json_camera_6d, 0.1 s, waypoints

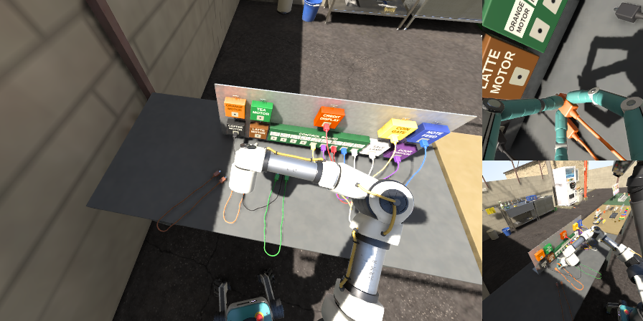R 66 -34 796, 21 -30 93, -19 92 34, 9, tips 0 -5 197, 12 5 199, -13 5 199. Base. Camera 750, 0 -46 -89
{"arm": {"position": [0.066, -0.034, 0.796], "rotation": [0.959, 0.248, -0.136, -0.190, 0.921, 0.339], "gripper": 0.009, "thumb": [0.000, -0.005, 0.197], "index": [0.012, 0.005, 0.199], "middle": [-0.013, 0.005, 0.199]}, "base": [0.000, 0.000, 0.000]}

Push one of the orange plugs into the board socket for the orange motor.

{"arm": {"position": [0.116, -0.053, 0.760], "rotation": [0.972, 0.207, -0.113, -0.150, 0.913, 0.378], "gripper": 0.007, "thumb": [0.000, 0.004, 0.193], "index": [-0.014, -0.003, 0.188], "middle": [0.012, -0.004, 0.189]}, "base": [0.000, 0.000, 0.000]}
